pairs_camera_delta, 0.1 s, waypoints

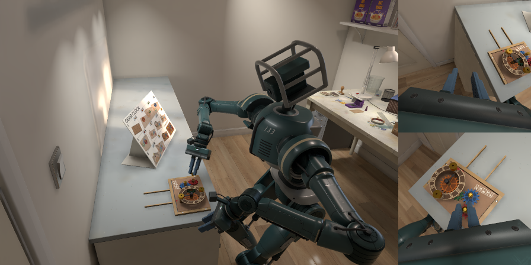R -30 184 1233, -27 96 -7, -90 -23 36, 13. L 18 317 914, -65 53 54, 31 -46 83, 32. Base. Camera 836, 2 -87 -49

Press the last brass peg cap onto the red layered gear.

R: position x=+2 y=+11 z=+5 rotation rx=+0.1 ry=-0.1 rz=-0.1 grip=-13 | L: position x=+0 y=+0 z=+0 rotation rx=+0.2 ry=+0.2 rz=+0.6 | base forward=+0 left=+1 turn_left=+0.0
